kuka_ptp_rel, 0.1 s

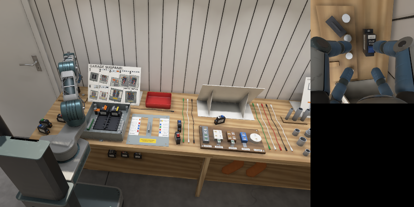R joints 4 -28 52 59 -10 56 76, 729 246 916, 16 18 -97, 72 -69 -1, 62, tips 0 -40 157, 41 0 158, 0 40 158, -40 0 157. Torso joints 596. Base. Camera -621 -589 1939, 76 9 -65, 13 -99 1

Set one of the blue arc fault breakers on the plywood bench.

PTP_REL {A1 -1.05, A2 1.42, A3 2.30, A4 -2.22, A5 -0.18, A6 -0.11, A7 -0.21}
